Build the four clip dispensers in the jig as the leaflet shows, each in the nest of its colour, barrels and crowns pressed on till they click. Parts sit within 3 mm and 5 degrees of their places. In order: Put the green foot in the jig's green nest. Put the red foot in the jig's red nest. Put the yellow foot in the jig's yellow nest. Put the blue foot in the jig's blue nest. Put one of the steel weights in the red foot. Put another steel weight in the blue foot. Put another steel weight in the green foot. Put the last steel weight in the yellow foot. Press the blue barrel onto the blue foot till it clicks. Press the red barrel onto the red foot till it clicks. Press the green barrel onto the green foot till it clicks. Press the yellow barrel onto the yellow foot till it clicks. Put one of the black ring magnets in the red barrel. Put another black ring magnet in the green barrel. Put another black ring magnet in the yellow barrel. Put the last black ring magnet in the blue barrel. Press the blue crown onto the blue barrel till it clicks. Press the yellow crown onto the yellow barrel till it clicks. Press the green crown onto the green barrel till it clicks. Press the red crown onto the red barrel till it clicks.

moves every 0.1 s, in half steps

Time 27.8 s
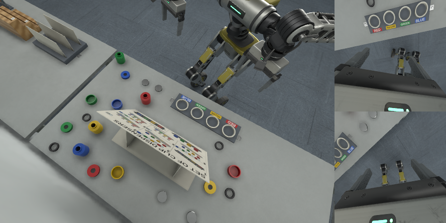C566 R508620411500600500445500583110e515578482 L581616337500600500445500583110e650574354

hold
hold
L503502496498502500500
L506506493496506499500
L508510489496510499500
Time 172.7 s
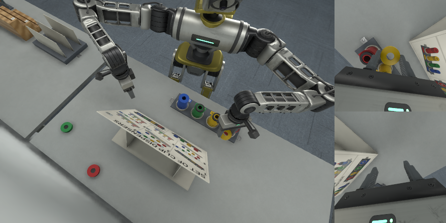C566 R457655345505600502453501588072e420602407 L568658297504598479402499478051e638610315

R391502475496498509500e497504522 L480476596502486500500e474480488
R394500469496496509500e500496508 L481486582502488500500
R395500466496496509500 L484498564502490498500
R396500462496496509500 L490506537
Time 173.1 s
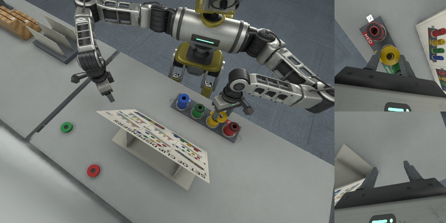C566 R434655339500600499451500587072e419603410 L565654315506598480405500469051e632607312

R398500458496498509500 L495508515500498500500
R402500451496498509500
R403502447494496509500 L498504500
R406502441494496509500
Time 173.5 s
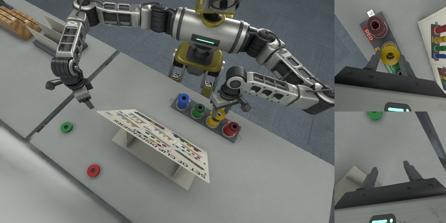C566 R412655329494600496449500586072e420602403 L564656317506598480405500469051e631608312

R409502438494496509500 L500500500
R412504432494496511500
R414514433494498511500
R421532436496498509500
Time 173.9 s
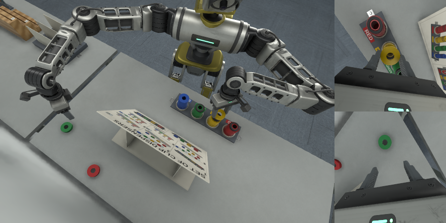C566 R393657316488599492447500585072e423602388 L564656317506598480405500469051e631608312

R430548442496496509500
R451556459494496507500
R474558476494498507500
R488544487
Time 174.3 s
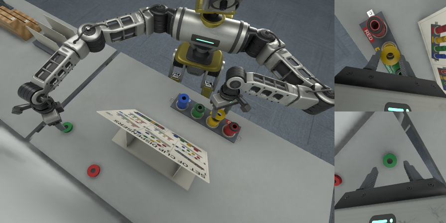C566 R383668308484598489445500584072e429609375 L564656317506598480405500469051e631608312

R495524495
R498508498
hold
hold
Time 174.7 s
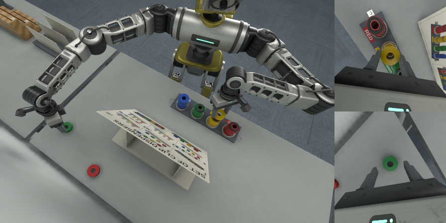C566 R382671307483598489445500584072e429610374 L564656317506598480405500469051e631608312

hold
hold
R502522498500500502500 L500512500
R505540497 L500524498502500500500
R502546498 L500526498
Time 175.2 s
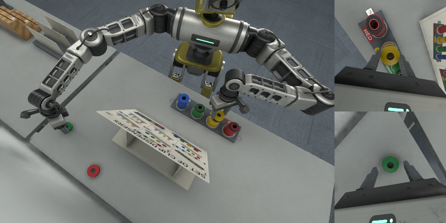C566 R382676307482598489445500584072e429612374 L564659316506598481405500469051e631609312

R500538498 L500520500
R500526500 L498516502
R500514500 L500516500
L500514500
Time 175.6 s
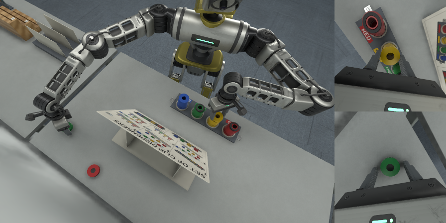C566 R382681307482598489445500584072e430615373 L564663316506598481405500469051e631611312

L500514498
R500500500 L500516500
L500520498
L502520498
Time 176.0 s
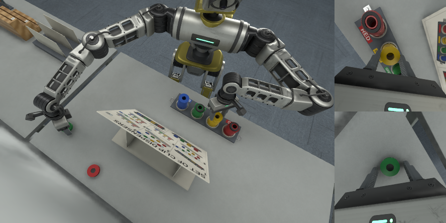C566 R382681307482598488445500584072e430615373 L564663316506598480405500469051e631612312

hold
hold
L502512498
R500500498500500500460 L502504498502498498514
R500500498500500500460 L502502498
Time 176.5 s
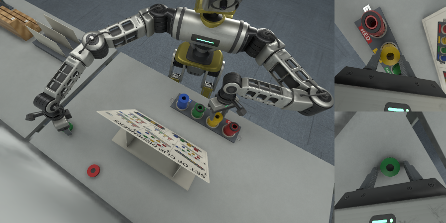C566 R382682307482598489445500584066e430615373 L564663316506598480405500468060e631612312

R500500500500500500460
R500498500500500500490
R500494500500500500490 L500496500
R502472500500500500490 L504476499
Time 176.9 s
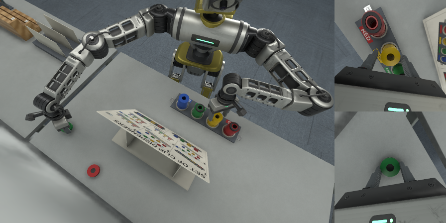C566 R382681306482598489445500584050e430615373 L564663316507598481405500468065e631612312

R507446506e488462520 L514458493500500500540e504490503
R522424521500502500500 L541462478
R543420538 L571478464
R560436554500502500500 L584488461e591484562
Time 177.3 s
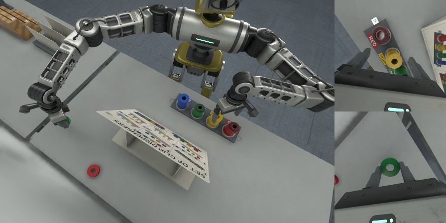C566 R386669309482598489446500584050e425605383 L570657313507598481405500468105e641610317

R572458564500504498500 L584492459
R579478572 L583494456
R585490573500502498500 L587494457
R589496570500504498500 L587494457
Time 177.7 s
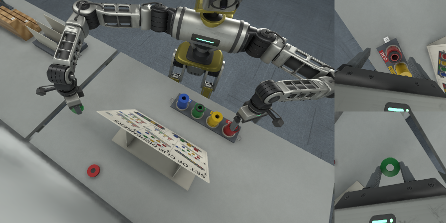C566 R404660325482598488447500585050e420603403 L591655302506598481405500468105e657609332

R593500565 L587494455
R597502555502502498500 L587494455
R603500544502502500500 L585494457
R608500531502504500500 L573496462
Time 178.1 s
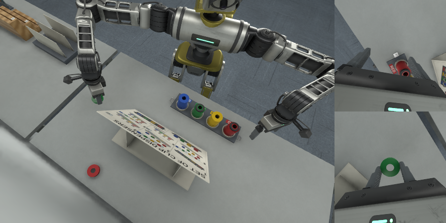C566 R425660337481598489449500586050e419605414 L610653293506598481405500468105e665610344

R610500521500504498500 L559498472
R612502511e504480460 L537498481
R614500502500502498500 L519498490
R614498491502504500500 L507498495
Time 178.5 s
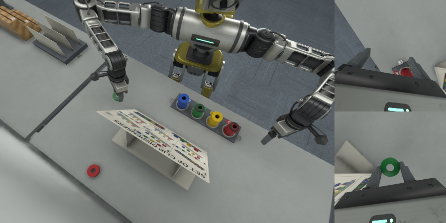C566 R449660340481598489451500587050e420602406 L619653288507598481405500468105e667610348

R613500487
R612500483500502498500
R610498480498502498500
R610498480500504498500e553472395
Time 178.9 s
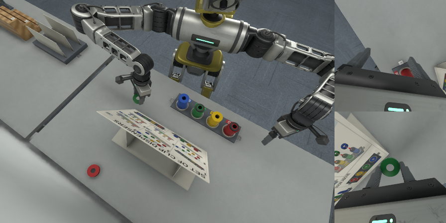C566 R473660336481598490453500588050e426596384 L619653288507598481405500468105e667610348

R612496481e563472397
R612494483e572478403
R612494485498502498500e580484411
R611492487498504498500e586484420
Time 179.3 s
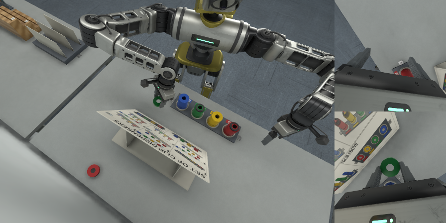C566 R497659333481598491455500589050e442591362 L619653288507598481405500468105e667610348

R611490489500504500500
R610488491
R610486491500502498500
R610486493498502498500
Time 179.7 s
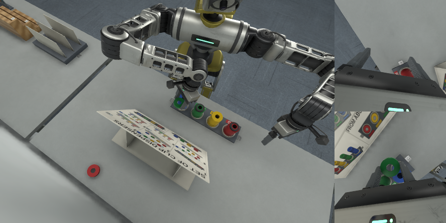C566 R522656330480598492458499591050e463589348 L619653288507598481405500468105e667610348

R610490493498502498500
R595496494500502500500
R573504495500502500500
R544508497
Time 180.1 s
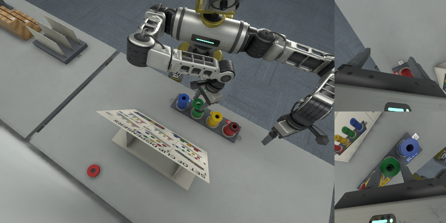C566 R542655329480598492459499591050e482589341 L619653288507598481405500468105e667610348

R521508498
hold
R500502500
hold
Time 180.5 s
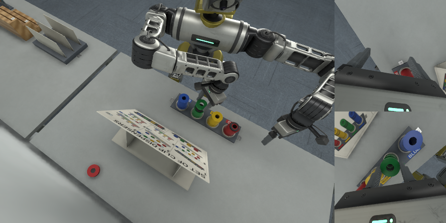C566 R545656329481598491459500591050e485590341 L619653288507598481405500468105e667610348

hold
hold
R498510498
R498520498
R498524498
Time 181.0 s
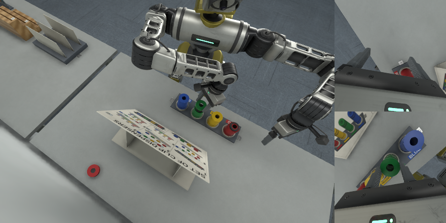C566 R544658328481598491459500591050e485591341 L619653288507598481405500468105e667610348

R500520500
R500516500500500498500
R500514500
R500514500
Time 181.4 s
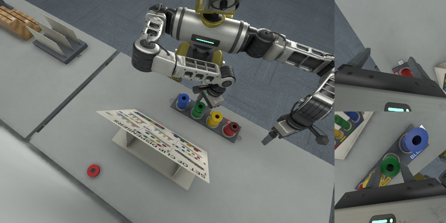C566 R545662328482598491459500591050e484593340 L619653288507598481405500468105e667610348

R498518500
R498516500
R498520500
R498520500
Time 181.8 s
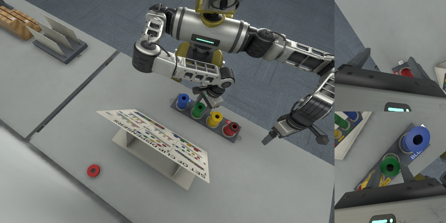C566 R545663328481598491459500591050e485593340 L619652288507598480405500468105e667610348

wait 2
R498512500
R498504500500500500515
R498502500
hold
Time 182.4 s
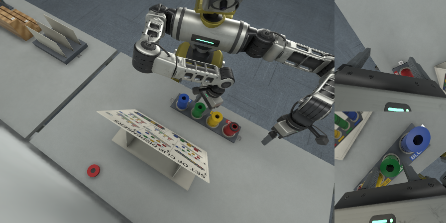C566 R544664328481598491459500591065e485594340 L619653288507598481405500468105e667610348

hold
R500494500
R498474502502504498500
R489450502503508496507
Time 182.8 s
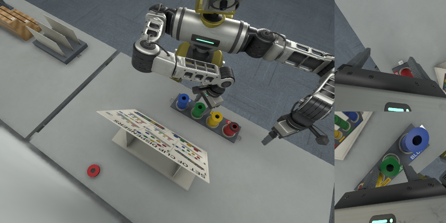C566 R544661328481598492460500592065e484593340 L619653288507598481405500468105e667610348

R458444505502516492500
R426452513502526490500e408472530
R406468517504530489500e392484538
R403482516505530487500e388498548
